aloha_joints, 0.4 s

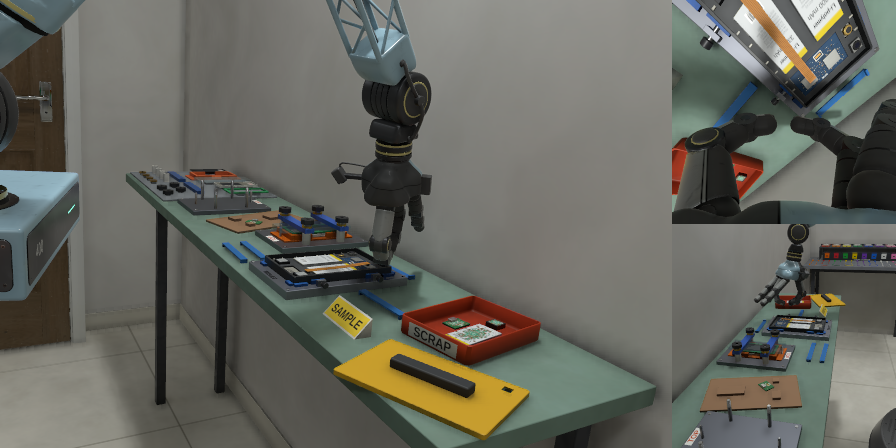R joints 10 36 29 112 -18 29 -30, 683 179 68, 10 16 -98, 51 84 19, 16, tips 0 -21 158, 30 123 159, 0 18 161, -30 121 161. Torso joints 469. Camera 334 -782 360, 25 94 -23, 97 -23 8
[0.169, 0.621, 0.499, 1.949, -0.313, 0.510, -0.531, 0.11, 0.000, -0.021, 0.158, 0.030, 0.123, 0.159, 0.000, 0.018, 0.161, -0.030, 0.121, 0.161, 0.469]

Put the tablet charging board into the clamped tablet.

[0.107, 0.640, 0.593, 1.928, -0.359, 0.580, -0.661, 0.11, 0.000, -0.021, 0.158, 0.030, 0.125, 0.157, 0.000, 0.018, 0.161, -0.030, 0.124, 0.158, 0.469]
